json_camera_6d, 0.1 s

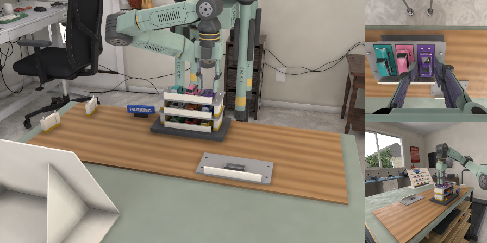R 83 -121 1305, 1 90 44, 96 12 -26, 40. Base. Camera 646, -1 -90 -45
{"arm": {"position": [0.083, -0.121, 1.305], "rotation": [0.281, -0.428, 0.859, 0.960, 0.118, -0.256], "gripper": 0.040}, "base": [0.000, 0.000, 0.000]}

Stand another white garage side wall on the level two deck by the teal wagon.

{"arm": {"position": [0.078, -0.137, 1.297], "rotation": [0.315, -0.424, 0.849, 0.949, 0.133, -0.286], "gripper": 0.032}, "base": [0.000, 0.000, 0.000]}
